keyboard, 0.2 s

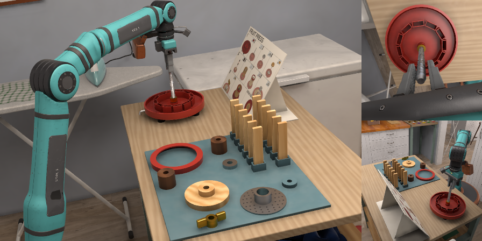R -112 628 1804, 0 100 0, 30 0 -95, 24. Base. Camera 820, -5 43 90, 99 11 0

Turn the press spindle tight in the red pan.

> f1 q6 x24
